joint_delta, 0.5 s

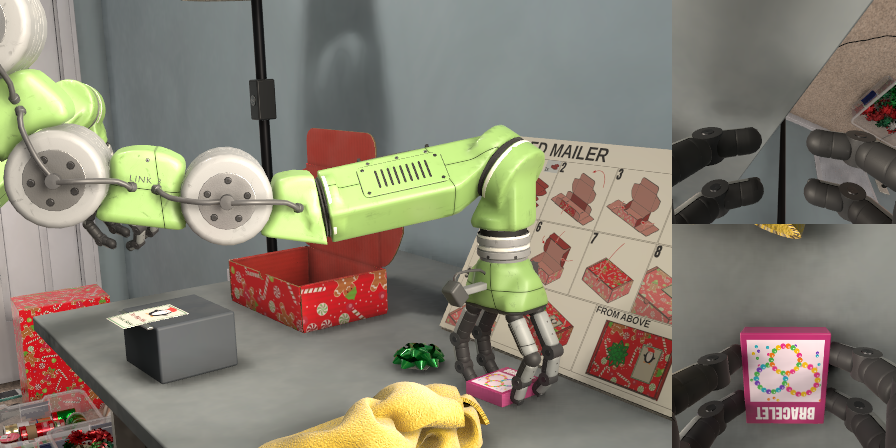R joints 48 22 45 32 42 -122 -79, 446 -596 775, 0 0 -100, 29 96 0, 51, tips 18 -32 146, 18 35 146, -18 34 147, -18 -33 146. L joints -12 -14 60 79 42 -130 -30, 541 123 860, 36 2 -93, -5 100 0, 27, tips 18 21 130, 18 -22 130, -18 -21 131, -18 21 131. Torso joints 622. Base. Camera -498 -1027 1169, 80 56 -19, 57 -82 -5

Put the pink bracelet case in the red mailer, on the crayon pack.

R498491536496520465523485t500517496i500476494m500475493r500525493 L500500500500500500500501i500499500m500500499r500500499 B500500500
